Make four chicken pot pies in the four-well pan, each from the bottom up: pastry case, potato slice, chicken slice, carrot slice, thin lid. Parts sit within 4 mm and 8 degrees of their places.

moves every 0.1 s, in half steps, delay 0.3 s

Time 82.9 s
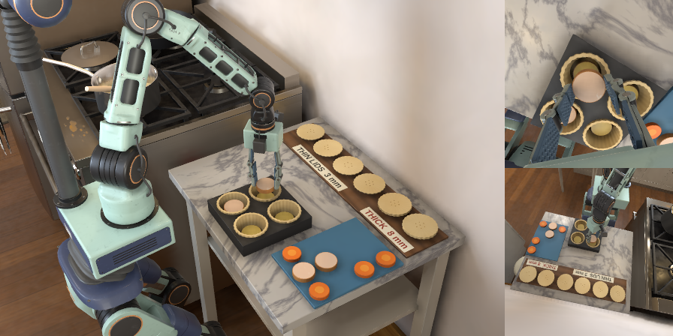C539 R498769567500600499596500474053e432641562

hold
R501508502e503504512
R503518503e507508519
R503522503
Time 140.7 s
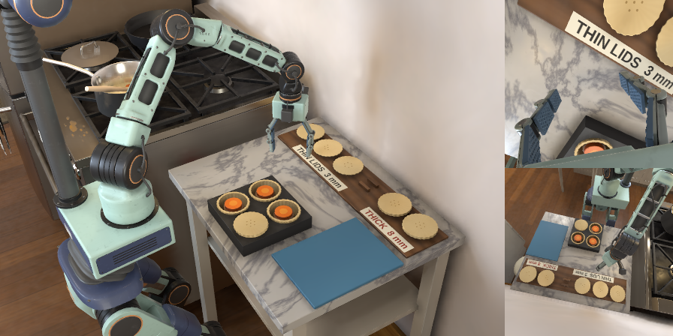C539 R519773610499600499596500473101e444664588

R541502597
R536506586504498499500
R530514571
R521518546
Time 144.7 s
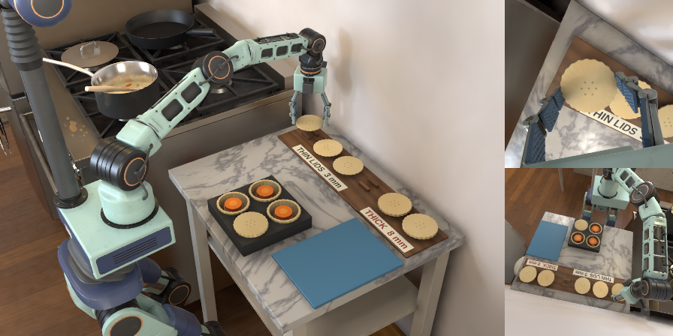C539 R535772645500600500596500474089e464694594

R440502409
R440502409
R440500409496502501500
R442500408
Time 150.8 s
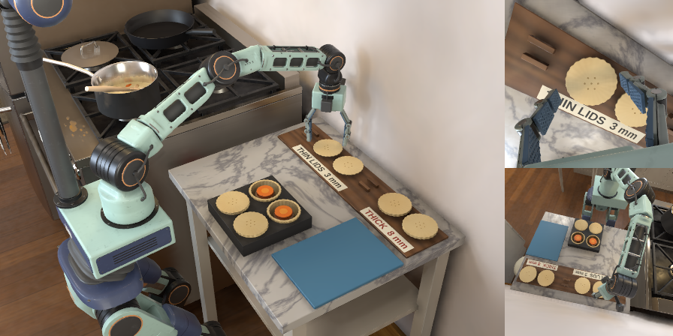C539 R549777626500600499596500473102e470694588

R503510497
R505520495
R505526496
R501524498
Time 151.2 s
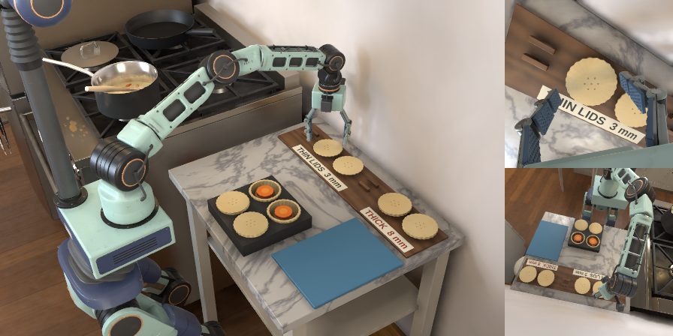C539 R549777626500600500596500473102e470693589

R502518499
R500512500
hold
hold
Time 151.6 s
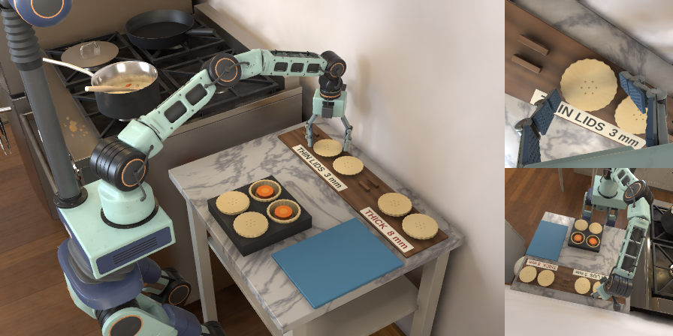C539 R549783625500600500596500473102e471696589

hold
R500500500500500500487
hold
hold
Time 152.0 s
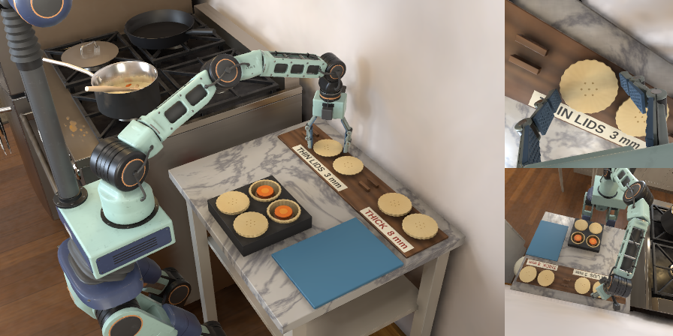C539 R549784625500600500596500473102e471696589

hold
hold
hold
hold
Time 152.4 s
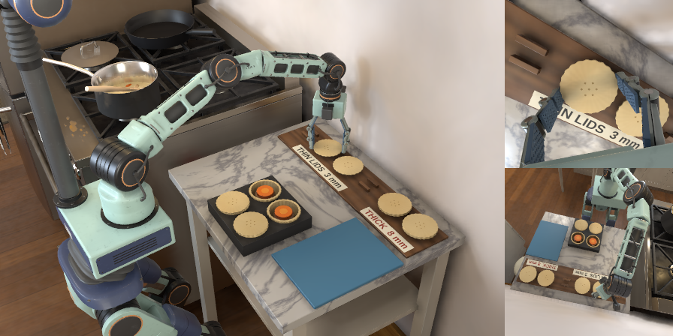C539 R549784625500600500596500473090e471696589

hold
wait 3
R500488500
R500472500
R498452494
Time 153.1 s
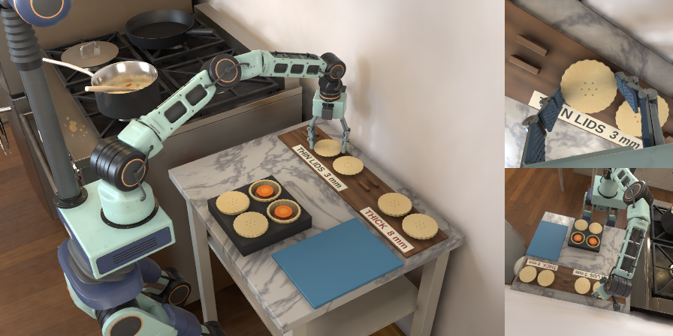C539 R549784625500600500596500473089e471696589

R494442487
R486452471e475452501
R477470452
R469488432
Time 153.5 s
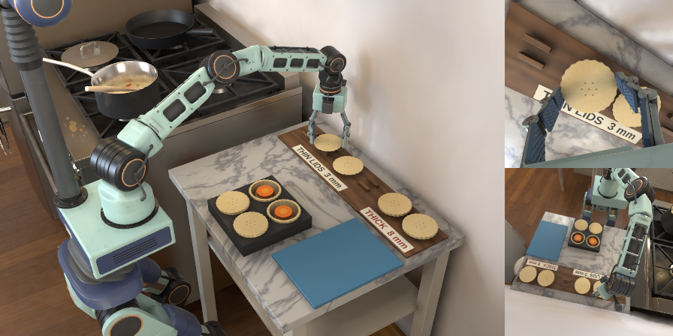C539 R549774624500600500596500473089e470691588

R460496415
R456498406
R455498404
R453500403
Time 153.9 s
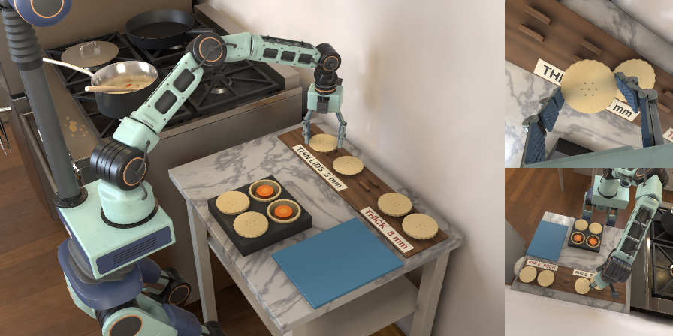C539 R543771612500600500596500473089e463680587

R452500401
R452500401
R452500401
R453500405e477462467
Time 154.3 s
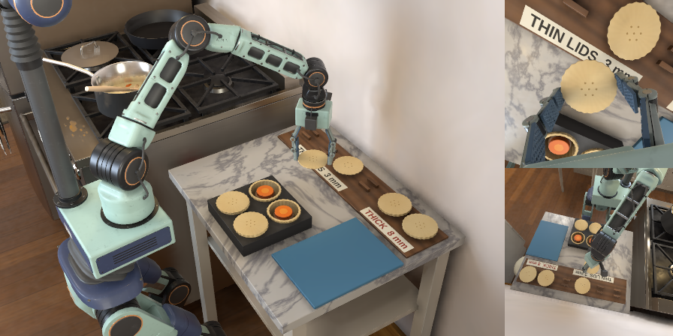C539 R533771591501600501596500473089e455665581

R453500403
R455498404
R458498406
R461500417
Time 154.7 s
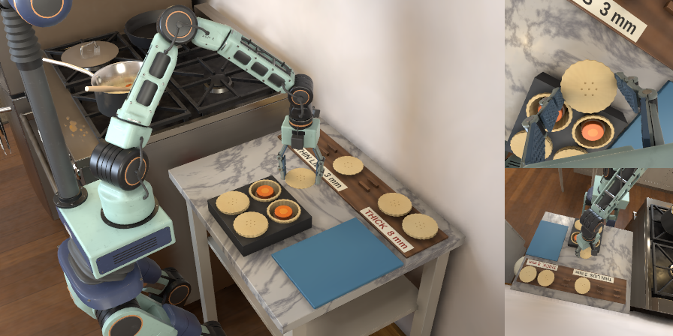C539 R522771569501600501596500474089e449654573

R468500436
R479500454
R486500471
hold
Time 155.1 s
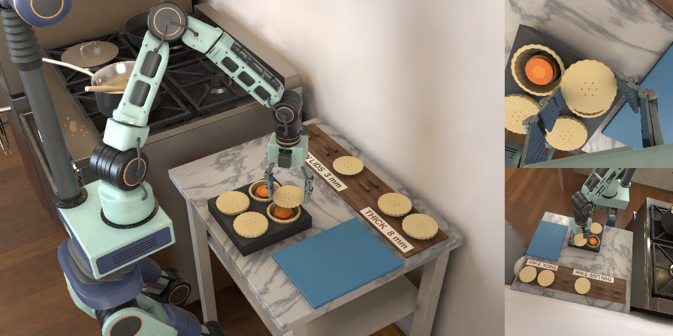C539 R513771549500600501596500474089e445646562

R499500498498500501500
hold
R500500500
hold
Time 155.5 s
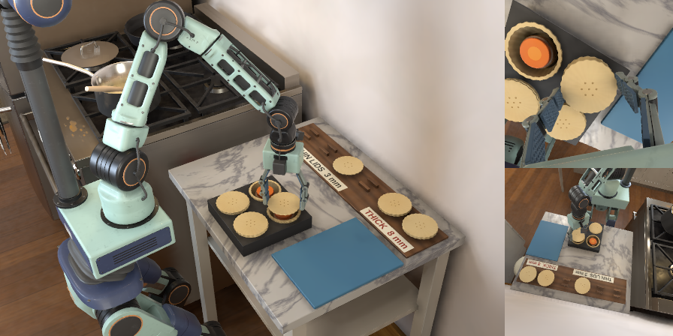C539 R511771545500600500596500474089e445645560

R498506501
R497514503
R499518502
R500518500
R499514498
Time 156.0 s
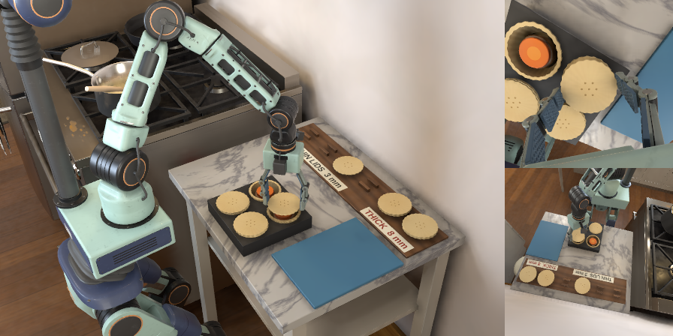C539 R511772545500600500596500474089e445645561

R500508500500500500512
hold
hold
hold
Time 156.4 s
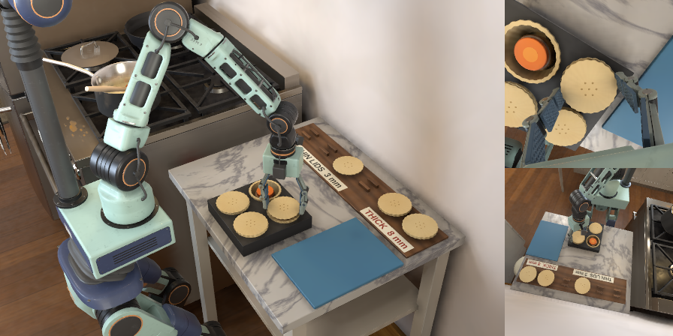C539 R511775545500600500596500474089e447647561

hold
hold
R503490503
R509482510
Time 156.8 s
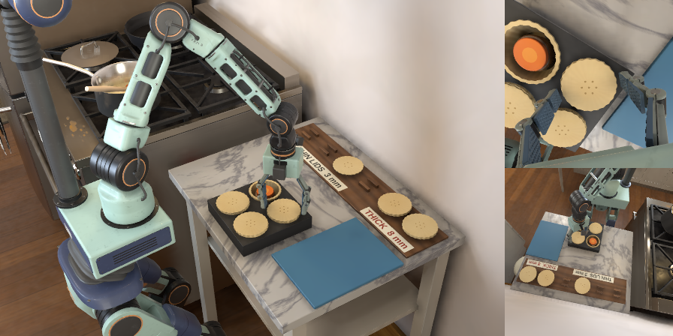C539 R511775545500600500596500474101e447647562

R521486525
R537494538
R552498554
R563500570
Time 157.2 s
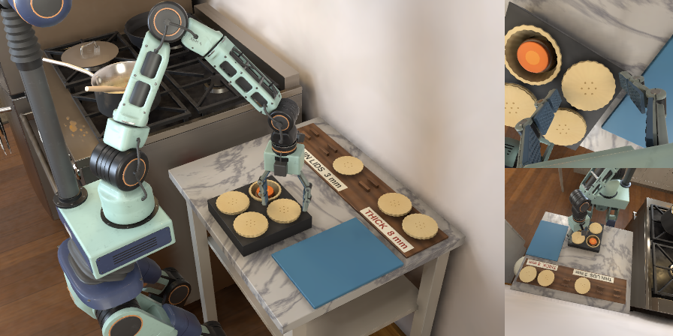C539 R513773548500600500596500474101e447647562

R569502577
R570500576
R573500578
R573500580
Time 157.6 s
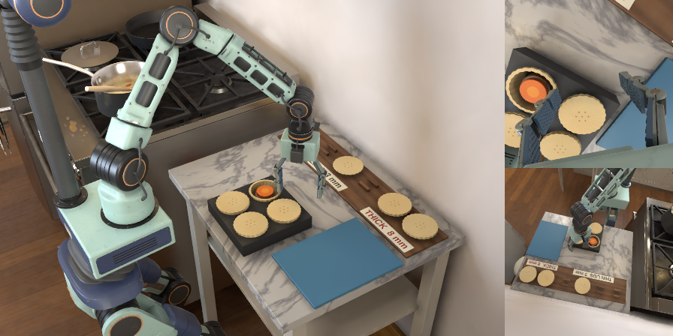C539 R524772560499600499596500473101e451652568

R571502580
R573502580
R573502580
R570502576
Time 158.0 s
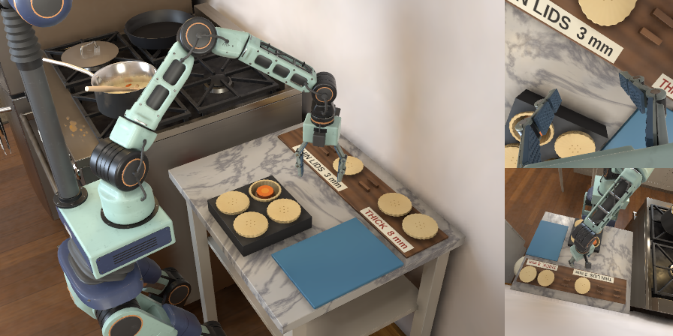C539 R540772577499600499596500473101e460664576

R561510564
R550518553
R535522538
R523520523
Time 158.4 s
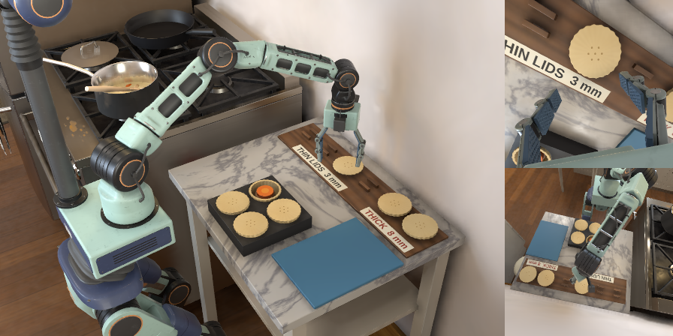C539 R557773596499600498596500473101e473683579

R511512509
hold
hold
R500500500502500499500
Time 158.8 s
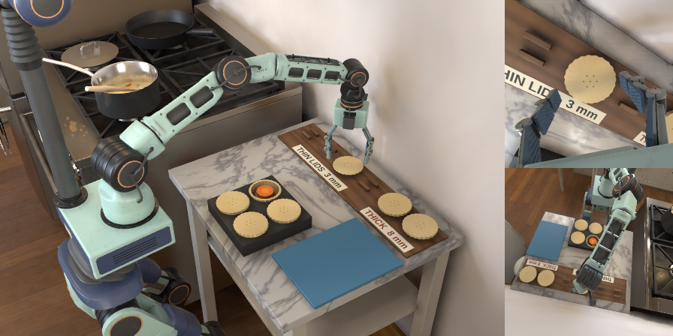C539 R562777601500600499596500473101e479692579

R500500500
R500500500
R502510501
R502520499
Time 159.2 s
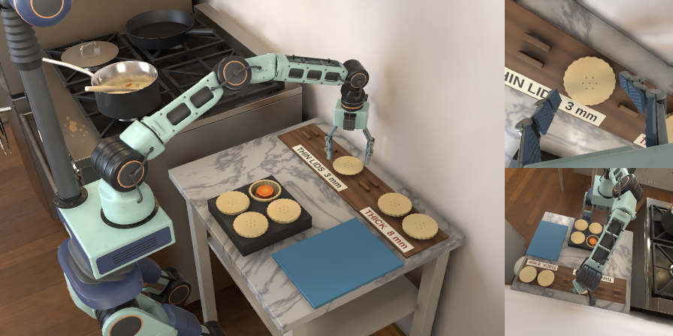C539 R562777601500600500596500473101e479692578

R502526499
R500524500
R500518500
R500510500
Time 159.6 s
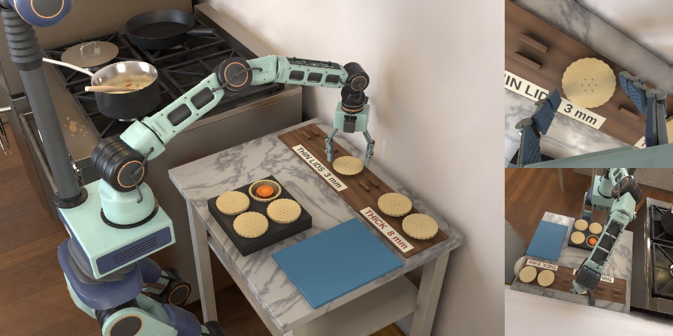C539 R562780601500600500596500473101e479693578

hold
hold
R500500500500500500488
hold
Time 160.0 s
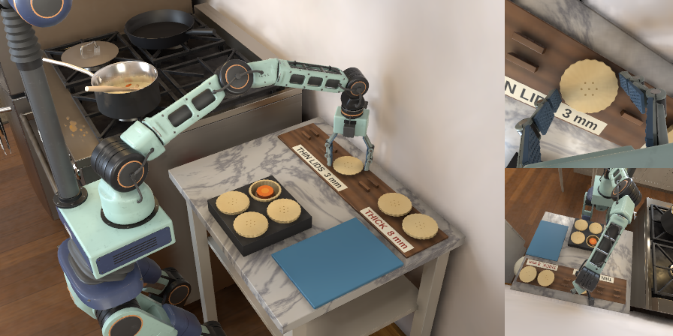C539 R562784601500600500596500473101e480695579

hold
hold
hold
R500500500500500500497
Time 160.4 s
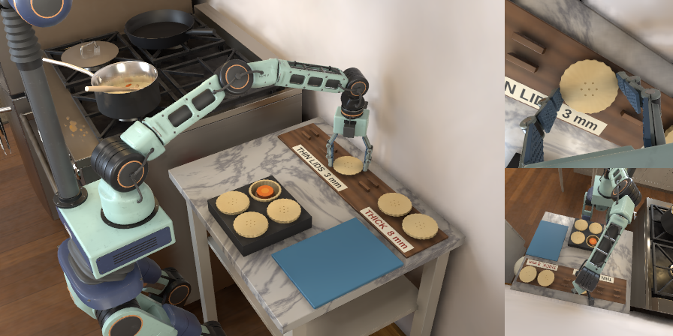C539 R562784601500600500596500473091e480695579

hold
R500500500500500500496
R500500500500500500490
R500500500500500500510
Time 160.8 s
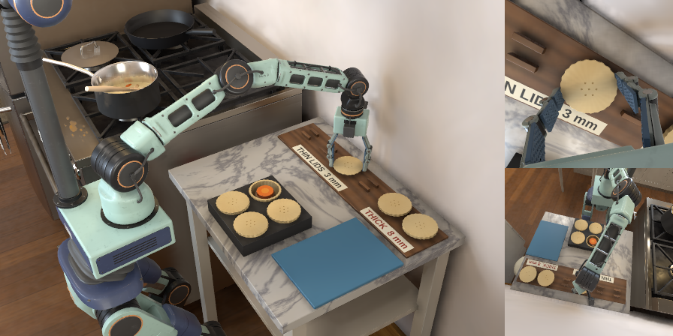C539 R562784601500600500596500473089e480695579

hold
hold
R500500500500500500491
hold
